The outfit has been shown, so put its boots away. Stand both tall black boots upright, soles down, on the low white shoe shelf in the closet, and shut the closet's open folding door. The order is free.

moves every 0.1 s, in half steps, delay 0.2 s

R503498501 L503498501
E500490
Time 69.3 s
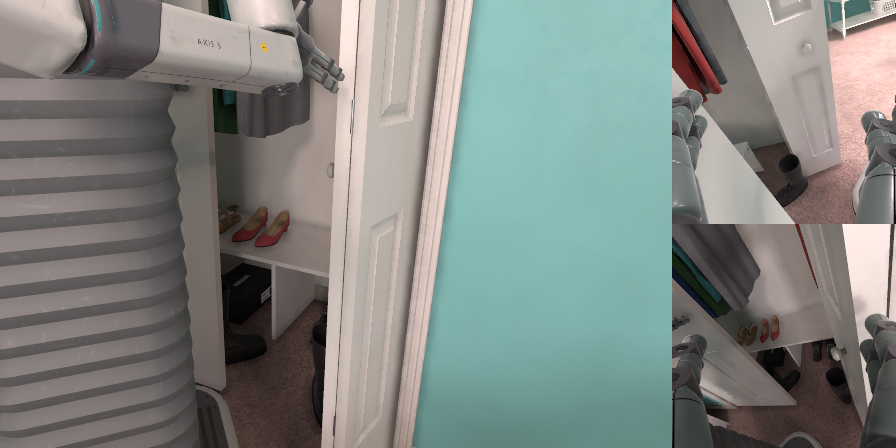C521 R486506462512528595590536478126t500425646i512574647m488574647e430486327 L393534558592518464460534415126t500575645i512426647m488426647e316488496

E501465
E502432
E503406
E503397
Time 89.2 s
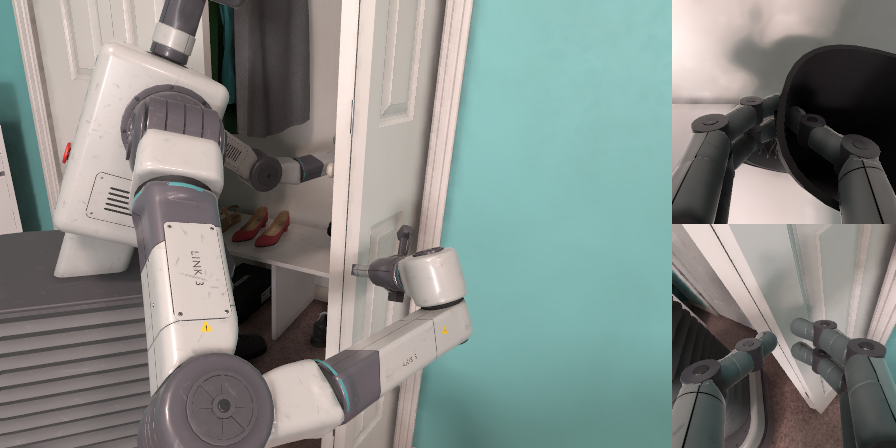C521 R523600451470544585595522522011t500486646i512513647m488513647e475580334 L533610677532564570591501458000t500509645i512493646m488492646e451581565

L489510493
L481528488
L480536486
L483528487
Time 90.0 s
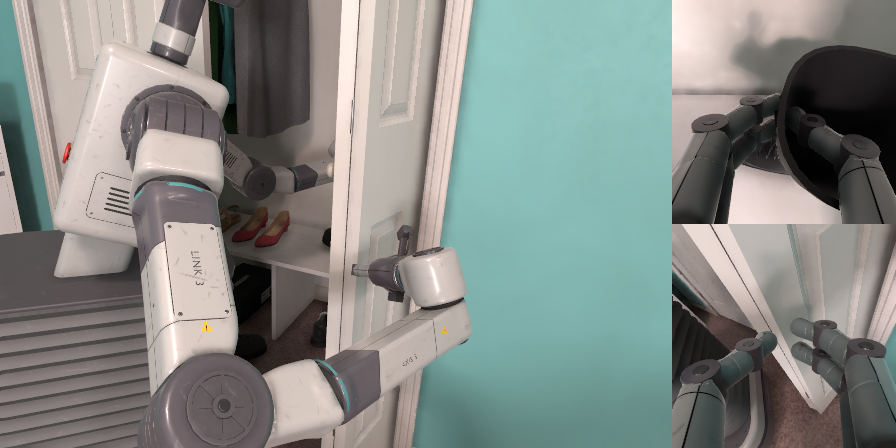C521 R523600451470544585595522522011t500486646i512513647m488513647e475580334 L529619675532564570591501458000t500509645i512493646m488492646e447587563

L487504517
L496500505
hold
hold
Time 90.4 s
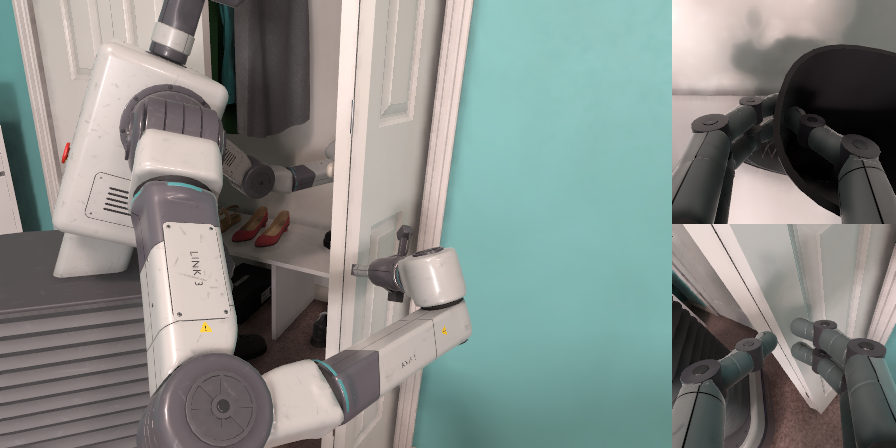C521 R523600451470544585595522522011t500486646i512513647m488513647e475580334 L526622678532564570591500458000t500508645i512493646m488492646e446586564

L497494499
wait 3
L499496498t500479489i500516491m500518491
L499498498t500491496i500507497m500508497
L499498498500500500500t500501500i500499500m500499500
Lt500501500
Lt500502500i500499500m500499500
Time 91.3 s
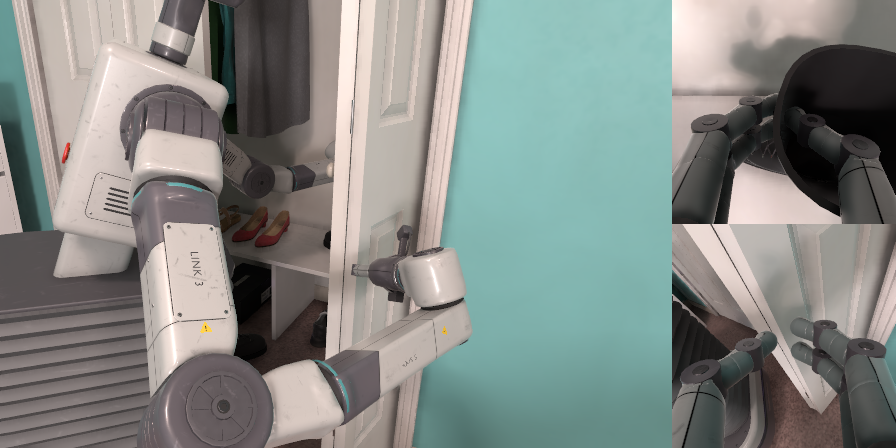C521 R523600451470544585595522522011t500486646i512513647m488513647e475580334 L526622678532564570591500458000t500509645i512493646m488492646e446586564

Lt500502500i500499500m500499500
Lt500504500i500496500m500496500
Lt500512500i500488500m500489500
Lt500517500i500484500m500484500
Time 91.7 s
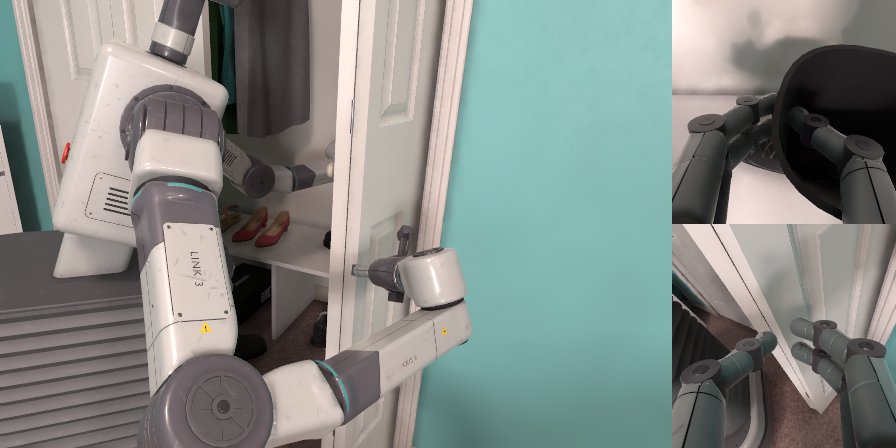C521 R523600451470544585595522522011t500486646i512513647m488513647e475580334 L526622678532564570591501458005t500511645i512490647m488489647e446586564

Lt500519500i500481500m500482500
Lt500518500i500481500m500482500
Li500486500m500486500
Lt500507500i500491500
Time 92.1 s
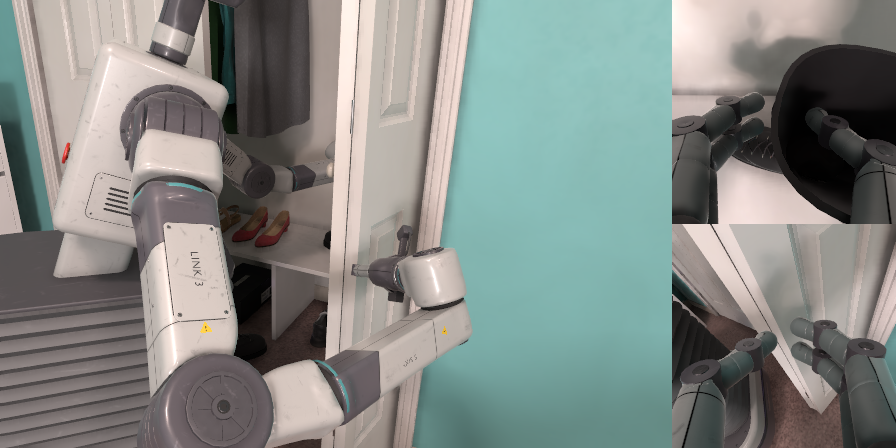C521 R523600451470544585595522522011t500486646i512513647m488513647e475580334 L527622678532564570591501458040t500530645i512473647m488473647e446586564

hold
hold
hold
hold
L498494497
